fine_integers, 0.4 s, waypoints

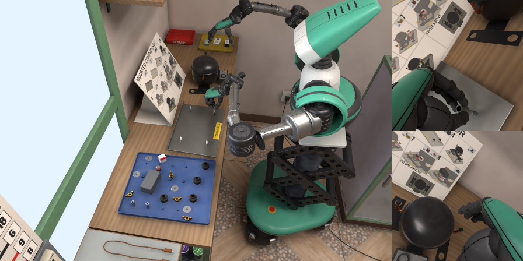R 523 -296 1042, -1 0 -100, 100 0 -1, 96, tips 15 -12 123, 21 106 124, 4 106 125, -13 107 122, -28 104 102. L 482 10 873, -2 4 -100, -92 38 3, 4, tips 16 -35 125, 24 -54 125, 7 -54 125, -10 -42 58, -22 -41 52. Base. Camera 288 1082 1848, 18 -66 -73, -97 -26 0
52298,-29641,104155,-22179,-22181,46,9600,1503,-1210,12305,2109,10571,12421,396,10639,12530,-1254,10680,12159,-2816,10445,10218,48176,970,87262,-17464,26042,604,406,1581,-3508,12470,2429,-5437,12549,673,-5392,12543,-1041,-4191,5767,-2171,-4095,5243,0,0,0

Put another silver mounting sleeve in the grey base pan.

52284,-29629,104169,-22180,-22183,44,9600,1492,-1200,12307,2112,10562,12425,393,10631,12533,-1256,10666,12164,-2815,10434,10224,47981,911,85409,-17487,26080,402,0,1705,-4298,12247,2290,-4956,12450,634,-4969,12351,-1010,-4174,5779,-2110,-4014,5296,0,0,0
